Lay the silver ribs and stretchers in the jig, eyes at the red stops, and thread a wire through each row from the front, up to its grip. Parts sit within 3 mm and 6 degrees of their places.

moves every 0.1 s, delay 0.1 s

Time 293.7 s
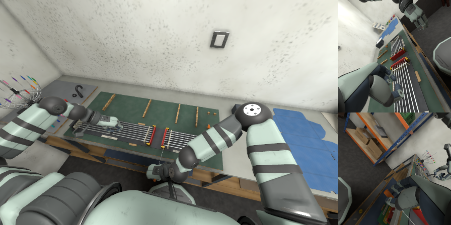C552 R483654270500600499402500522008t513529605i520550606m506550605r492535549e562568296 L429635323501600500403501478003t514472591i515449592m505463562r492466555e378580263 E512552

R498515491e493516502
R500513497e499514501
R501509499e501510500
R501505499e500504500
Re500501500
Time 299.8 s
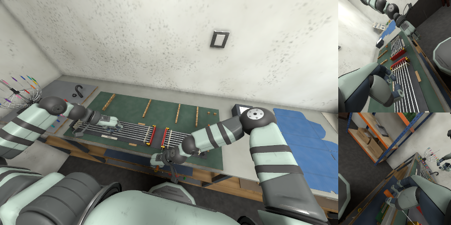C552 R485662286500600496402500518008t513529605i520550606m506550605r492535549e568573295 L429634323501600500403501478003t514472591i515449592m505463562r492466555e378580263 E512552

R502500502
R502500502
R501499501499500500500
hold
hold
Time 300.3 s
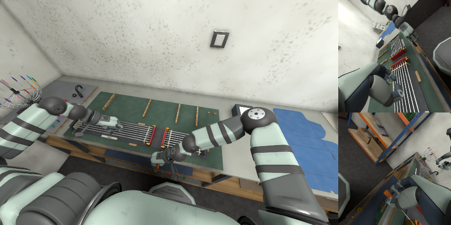C552 R486662288500600496402500518009t513529605i520550606m505549606r492535549e568573295 L429634323501600500403501478003t514472591i515449592m505463562r492466555e378580263 E512552

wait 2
R501500499500499501500
R501500500
R502499501
R502499502
R501499503
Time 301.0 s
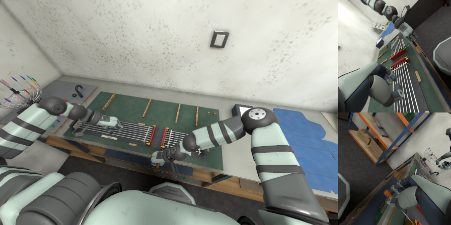C552 R486662288499600495401500517008t513529605i520550606m505549606r492535549e569573295 L429634323501600500403501478003t514472591i515449592m505463562r492466555e378580263 E512552

R501500503500499500500
R502500503
R502499503
R501499503
R501500502
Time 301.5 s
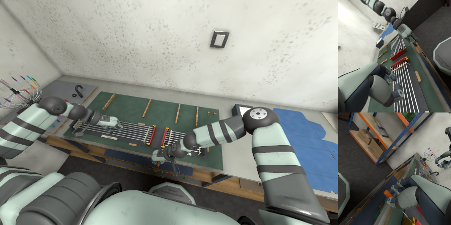C552 R486662290499600495401500516008t513529605i520550606m505549606r492535549e570572295 L429634323501600500403501478003t514472591i515449592m505463562r492466555e378580263 E512552

R502500502
R502499503
R501499503
R501500503
R501500503
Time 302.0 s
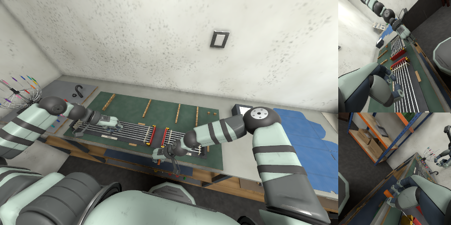C552 R487662292499600495401500516008t513529605i520550606m505549606r492535549e570572295 L429634323501600500403501478003t514472591i515449592m505463562r492466555e378580263 E512552

R502499503
R502499502t499507498m500498499
R502500502
R501500503
R501499503
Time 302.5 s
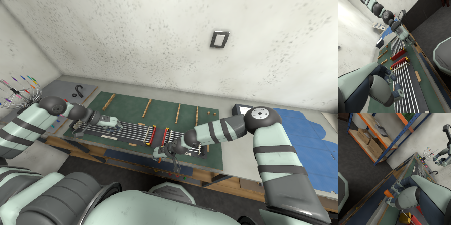C552 R487662294499600495401500516009t512529605i520550606m505549606r492535549e570572295 L429634323501600500403501478003t514472591i515449592m505463562r492466555e378580263 E512552

R501499503
R502500503
R502500503
R501499502
R501499503
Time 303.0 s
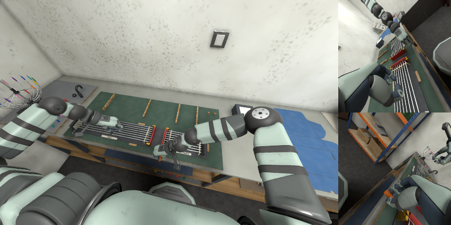C552 R488662297499600495401500516008t512529605i520550606m505549606r492535549e570572295 L429634323501600500403501478003t514472591i515449592m505463562r492466555e378580263 E512552

R501500503
R502500503
R502500502
R502499503
R501499503
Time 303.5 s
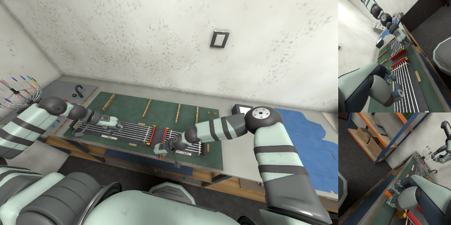C552 R488662299499600495401500516008t512529605i520550606m505549606r492535549e571571295 L429634323501600500403501478003t514472591i515449592m505463562r492466555e378580263 E512552

R501499503
R501500503
R502500503e501503500
R502500503e501503500
R502499504e500501500
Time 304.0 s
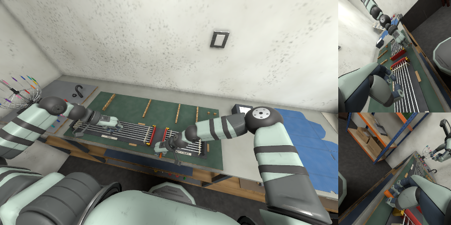C552 R489662301499600495401500516008t512529605i520550606m505549606r492535549e571572295 L429634323501600500403501478003t514472591i515449592m505463562r492466555e378580263 E512552

R502500504e500501500
R501499505e500500500
R501499504e500501500
R502499504
R502499505
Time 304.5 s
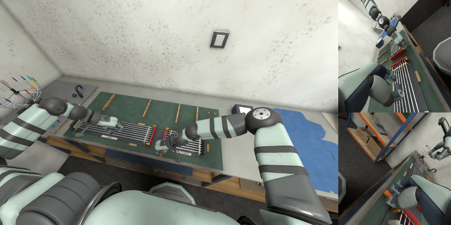C552 R489662304499600495401500516008t512529605i520550606m505549606r492535549e571572295 L429635323501600500403501478003t514472591i515449592m505463562r492466555e378581263 E512552

R502500505
R501500504
R501499503
R502499503
R500500498
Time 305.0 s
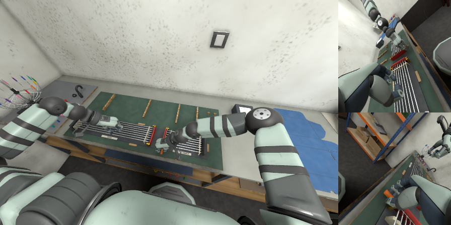C552 R490662306499600495401500516009t512529605i520550606m505549606r492535549e571572295 L429635323501600500403501478003t514472591i515449592m505463562r492466555e378580263 E512552

hold
hold
hold
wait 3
R501499500t501507498
R501499501
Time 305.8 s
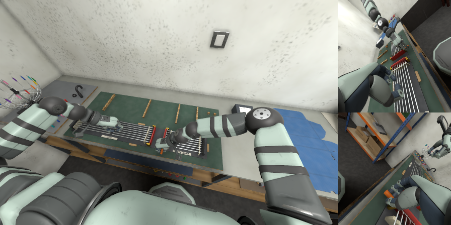C552 R490662306499600495401500516009t512529605i520550606m505549606r492535549e571572295 L429635323501600500403501478003t514472591i515449592m505463562r492466555e378580263 E512552

R501499502
R501499502
R501499502
hold
hold
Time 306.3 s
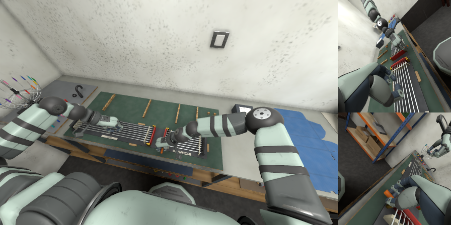C552 R490662307499600495401500516009t512529605i520550606m505549606r492535549e571572295 L429635323501600500403501478003t514472591i515449592m505463562r492466555e378581263 E512552

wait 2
Rt500504499i500498499m500499500
Rt500501500i500499500m500499500
Rt500499500i500501500m500501500
Ri500501500
Rt500499500i500502500m500502500
Rt500499500i500502500m500502500
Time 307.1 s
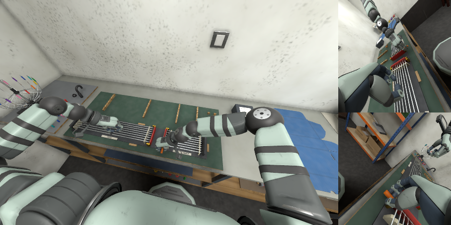C552 R490662307499600495401500516011t512527605i520551606m505550606r492535549e571572295 L429635323501600500403501478003t514472591i515449592m505463562r492466555e378580263 E512552

Rt500495500i500505500m500505500
Rt500495499r500499503
Rt500497499i500502500r500499504
Rr500499505
hold
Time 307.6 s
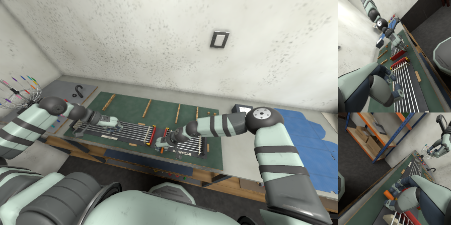C552 R490662307499600495401500516020t512523605i520556606m505555606r492534551e571572295 L429635323501600500403501478003t514472591i515449592m505463562r492466555e378581263 E512552

Rt500501500r500500502
R500498499
R500496498r500500501
R500492497
R500488496
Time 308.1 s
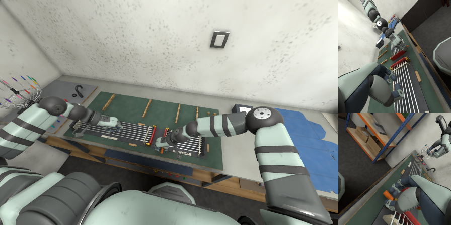C552 R490661307499600495401500516019t512523605i520555606m505555606r492534555e571571295 L429635323501600500403501478003t514472591i515449592m505463562r492466555e378580263 E512552

R500484495
R500479496
R501478496
R501480496
R500483497
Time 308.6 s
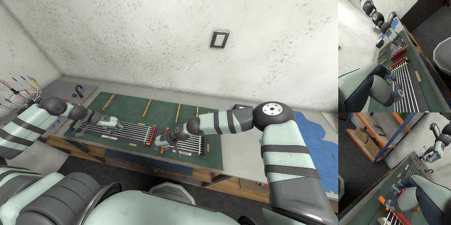C552 R490652306499600495401500516019t512524605i520555606m505555606r492534555e573564294 L429635323501600500403501478003t514472591i515449592m505463562r492466555e378581263 E512552

R500489498
R501494499
hold
hold
hold
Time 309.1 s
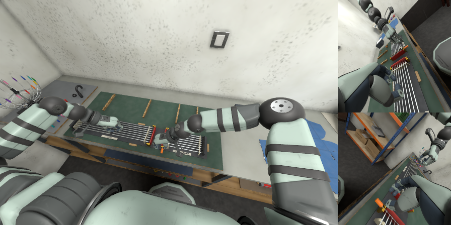C552 R490647305499600495401500516019t512524605i520555606m505555606r492534555e573560293 L429635323501600500403501478003t514472591i515449592m505463562r492466555e378580263 E512552

R504499501
R509499503500500501500
R518499507501501502500e518504495
R527498512501501503500e525506492
R535498517501501504500
R541498520502501504500
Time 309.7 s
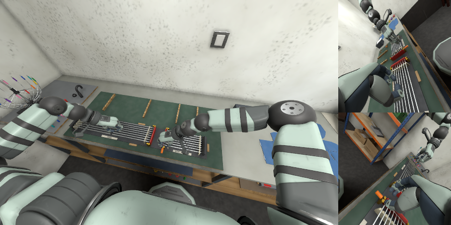C552 R495646308497600495401498517019t512524605i520555606m505555606r492534555e581561290 L429635323501600500403501478003t514472591i515449592m505463562r492466555e378580263 E512552

R544497521502501504500
R545497522502501505500
R545497522502501505500
R545497522502501504500
R545498522502501504500
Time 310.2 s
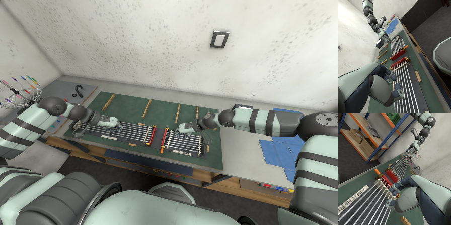C552 R521645321488599499403488519019t512524605i520555606m505555606r492534555e597562281 L429635323501600500403501478003t514472591i515449592m505463562r492466555e378581263 E512552

R545498522502501505500
R545498522501501505500
R545498522501501504500e509509493
R546498523502501504500e507511495
R544500522502501504500e503513499
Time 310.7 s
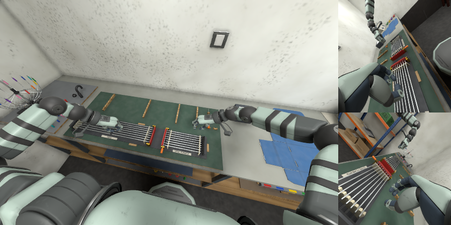C552 R545644334479598502404479520019t512524605i520555606m505555606r492534555e605565275 L429635323501600500403501478003t514472591i515449592m505463562r492466555e377581263 E512552

R537508518502501504500
R528517513
R516523507501500501500
R505525502
R501520500
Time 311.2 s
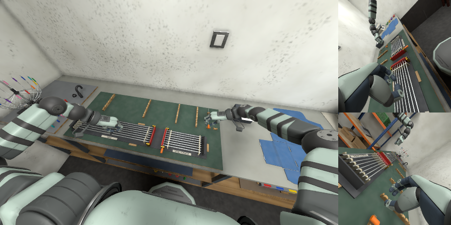C552 R563650343473596505406473520019t512524605i520555606m505555606r492534555e605574276 L429635323501600500403501478003t514472591i515449592m505463562r492466555e377581263 E512552

R500512499
R500505498
hold
R501500499
hold
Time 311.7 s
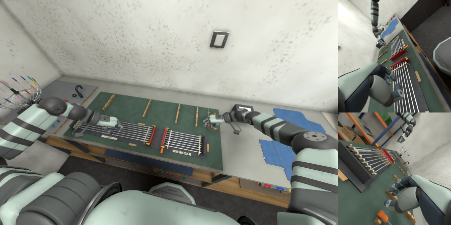C552 R563657343473596506406473520019t512524605i520555606m505555606r492534555e603579277 L429635323501600500403501478003t514472591i515449592m505463562r492466555e377581263 E512552

hold
R500502498
R500505498
R501509498
R502512499
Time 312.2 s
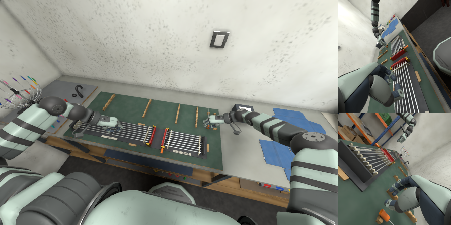C552 R563658343473596505406473520019t512524605i520555606m505555606r492534555e603580277 L429635323501600500403501478003t514472591i515449592m505463562r492466555e377581263 E512552

R501513499500501500500
R501512500
R502507502
R501503504
R501500505
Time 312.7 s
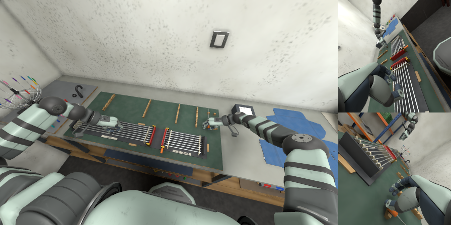C552 R564664343473596505406473521019t512524605i520555606m505555606r492534555e601584278 L429635323501600500403501478003t514472591i515449592m505463562r492466555e377581263 E512552

R502500505
R502499504
R501499503
hold
hold
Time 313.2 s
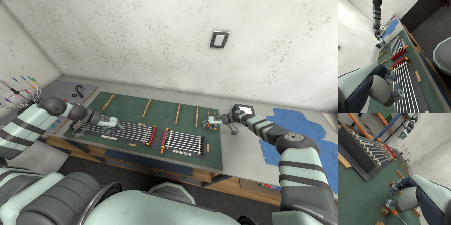C552 R564665346473596506406473521019t512524605i520555606m505555606r492534555e598586280 L429635323501600500403501478003t514472591i515449592m505463562r492466555e377581263 E512552

R502497499
R503496498
R505496499
R508496502
R509497505
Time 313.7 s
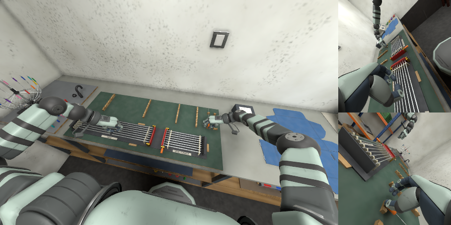C552 R565664347473596506406473521019t512524605i520555606m505555606r492534555e599586280 L429635323501600500403501478003t514472591i515449592m505463562r492466555e377581263 E512552

R507498506
R505500508
R503501508
R502504504
R501506501
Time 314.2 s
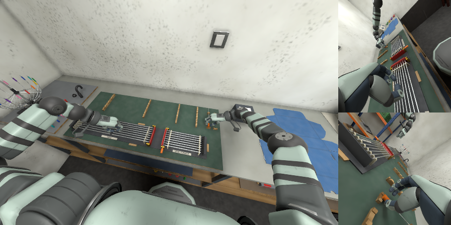C552 R569663351473596505406473521019t512524605i520555606m505555606r492534555e594590282 L429635323501600500403501478003t514472591i515449592m505463562r492466555e377581263 E512552

R500505499
R500504499
R501502499
hold
hold
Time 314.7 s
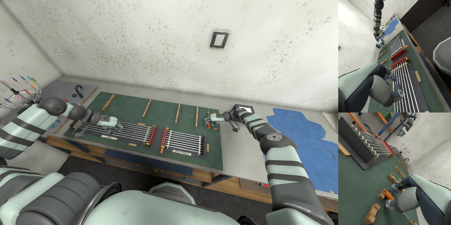C552 R569666352473596505406473521019t512524605i520555606m505555606r492534555e591593283 L429635323501600500403501478003t514472591i515449592m505463562r492466555e377581263 E512552

Rt500504500i500496500m500495500
Rt500505500i500494500m500494500
Rt500505500i500494500m500494499
Rt500505500i500494500m500493499
Rt501500500i500494500m500494500
Rt501503499i500498499m500499499
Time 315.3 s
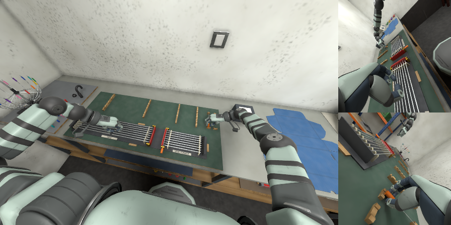C552 R569666352473596506406473521010t512527605i520550606m505549606r492534555e591593283 L429635323501600500403501478003t514472591i515449592m505463562r492466555e377581263 E512552

Rt501508497i499498498m500499498r500500498
hold
Rt500509498i499496499m500497499r500500497
hold
hold
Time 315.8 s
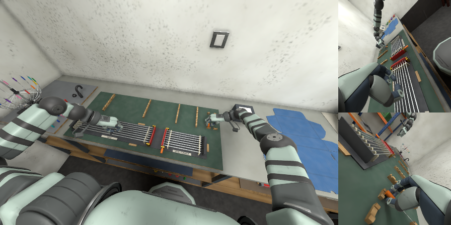C552 R569666352473596506406473521008t513529604i520549605m506549605r492534553e591593283 L429635323501600500403501478003t514472591i515449592m505463562r492466555e377581263 E512552

Rm499496498r500500498
hold
hold
hold
R500498498m500497499r500501499
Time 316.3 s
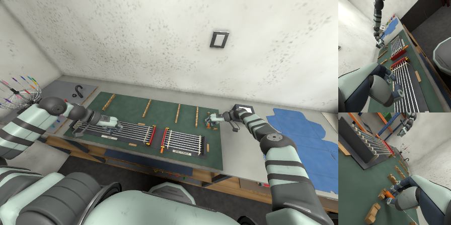C552 R569666352473596506406473521008t512528605i520548606m505549605r492534551e591593283 L429635323501600500403501478003t514472591i515449592m505463562r492466555e377581263 E512552

hold
R500499498
hold
hold
R500496498
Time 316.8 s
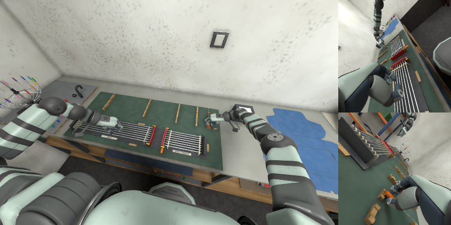C552 R569666351473596506406473521008t512528605i520548606m505549605r492535550e592593283 L429635323501600500403501478003t514472591i515449592m505463562r492466555e377581263 E512552

R500492498
R501487498
R500483497
R498477497
R495473496
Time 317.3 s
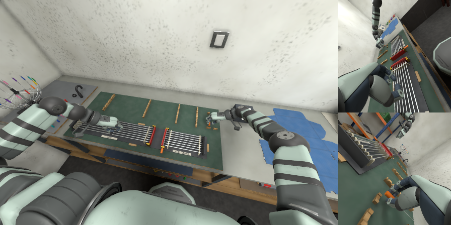C552 R569660351473596506406473521008t512528605i520548606m505549605r492535550e595588282 L429635323501600500403501478003t514472591i515449592m505463562r492466555e377581263 E512552

R482477490499499499500
R469485484499499498500
R461492480499500497500e507481495 Le500497502
R458496479499500496500e505486498
R457498479500500496500
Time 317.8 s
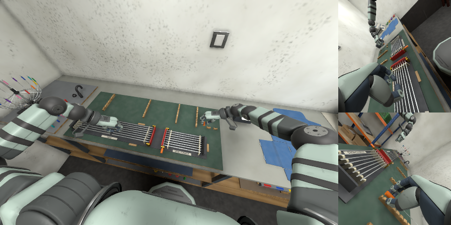C552 R556651346476597504405476521008t512528605i520548606m505549605r492535550e601574279 L429635323501600500403501478003t514472591i515449592m505463562r492466555e377580263 E512552

R456498479500500497500
R456498479499500497500
R457498479499500497500
R458499479499500497500
R458498479499500497500
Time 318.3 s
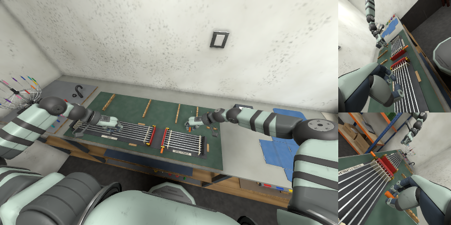C552 R530651334484599503404484521008t512528605i520548606m505549605r492535550e599569281 L429635323501600500403501478003t514472591i515449592m505463562r492466555e377580263 E512552

R458498479499499497500
R458499479500499496500e479499513
R458499479500500496500
R458499479499500497500
R457498479499500497500
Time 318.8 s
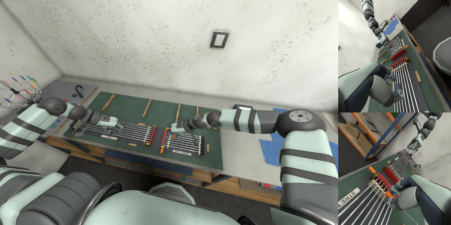C552 R506651323491600501403491521008t512528605i520548606m505549605r492535550e588567288 L429635323501600500403501478003t514472591i515449592m505463562r492466555e378580263 E512552

R457498480499500496500
R460499479500500497500t502508498
R462500477500500497500e468502509
R466500474
R469500472500500498500
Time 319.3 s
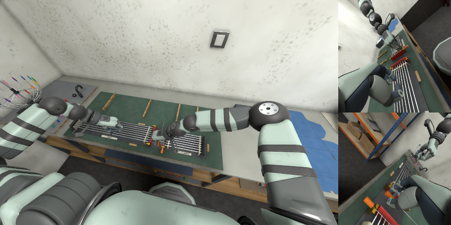C552 R483650311498600500402498521008t512528605i520548606m505549605r492535550e570565294 L429635323501600500403501478003t514472591i515449592m505463562r492466555e378580263 E512552

R473501470
R478502469500500499500
R482503468
R485503468e482506501
R486502467e483509501
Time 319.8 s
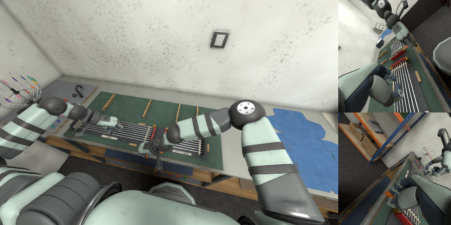C552 R471652297500600500402500521008t512528605i520548606m505549605r492535550e556566296 L429634323501600500403501478003t514472591i515449592m505463562r492466555e378580263 E512552

R488503468e481506500
R488503468e479504499
R488503468e478504498
R488503469e476507498
R490506472e481514498
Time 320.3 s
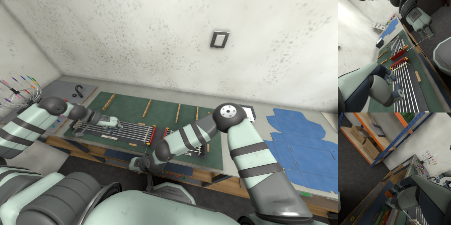C552 R463654278500600500402500521008t512528605i520548606m505549605r492535550e545569296 L429635323501600500403501478003t514472591i515449592m505463562r492466555e378580263 E512552

R494510482e492523500
R498514492e501528500
R500513497e504525500
R501509499e504519499
R500504499e502509500
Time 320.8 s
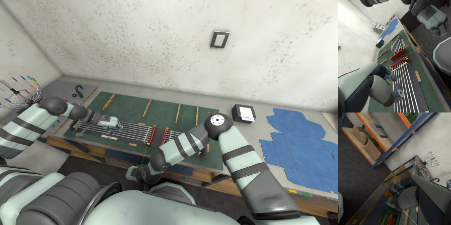C552 R460660271500600500402500521008t512528605i520548606m505549605r492535550e541580296 L429635323501600500403501478003t514472591i515449592m505463562r492466555e378580263 E512552

R500501499
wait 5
R501500499
hold
hold
hold
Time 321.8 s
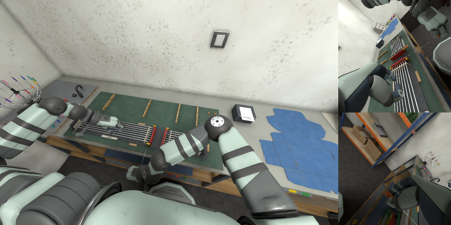C552 R460661271500600500402500521008t512528605i520548606m505549605r492535550e542583296 L429634323501600500403501478003t514472591i515449592m505463562r492466555e378580263 E512552

R501500501499500500500
R501500502498500500500
R500501503498500500500t500508498i499495498m500497500
R500502504497500501500
R500502504497501501500
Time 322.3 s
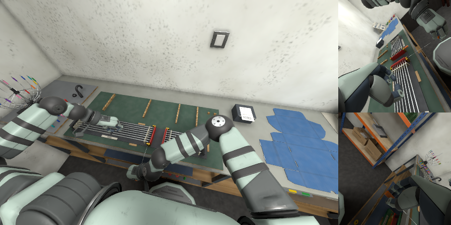C552 R460661273500600497402500521008t512528605i520548606m505549606r492535550e543583296 L429634323501600500403501478003t514472591i515449592m505463562r492466555e378580263 E512552

R501501503498501500500
hold
R500500499
hold
hold
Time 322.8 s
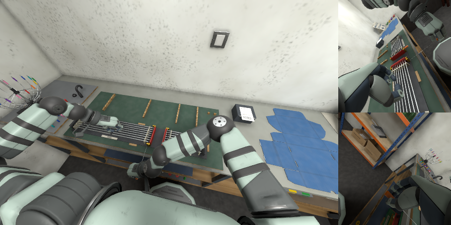C552 R460662274499600494403501522008t512528605i520548605m505549606r492535550e544584296 L429634323501600500403501478003t514472591i515449592m505463562r492466555e378580263 E512552

hold
R501499498501500500500
R501499498502501500500
R501500498504502499500
R501500498505503499500
R500499498504503500500e495504498
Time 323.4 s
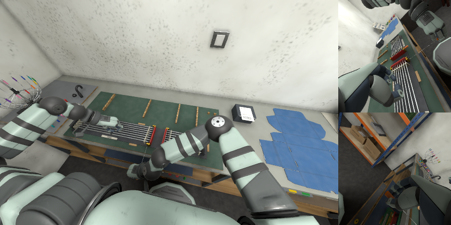C552 R460662274500600498403501524008t512528605i520548605m505549606r492535550e543583296 L429634323501600500403501478003t514472591i515449592m505463562r492466555e378580263 E512552

R500499498503502500500
hold
Rt502508498i500496499m500496498e501503500
hold
hold
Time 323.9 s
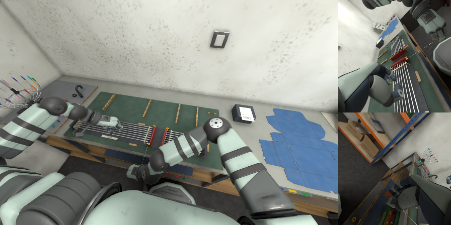C552 R460662274501600502404500527008t512528605i520548606m505549606r492535550e542585295 L429635323501600500403501478003t514472591i515449592m505463562r492466555e378580263 E512552

hold
hold
R501499500499499500500
R501499500498498500500
R501500500498499500500
hold
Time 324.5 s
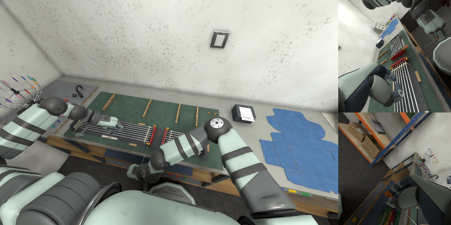C552 R460662274501600500403501525008t512528605i520548606m505549606r492535550e543585295 L429635323501600500403501478003t514472591i515449592m505463562r492466555e378580263 E512552

R500500499499500500500
R500499499
hold
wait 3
R501500500
R502500502
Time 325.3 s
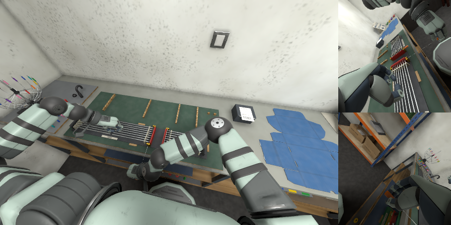C552 R460662274501600498403501525008t512528605i520548606m505549606r492535550e543585295 L429635323501600500403501478003t514472591i515449592m505463562r492466555e378580263 E512552

R502500503500499501500
R502499503
R502499502
R501499502
R501500503
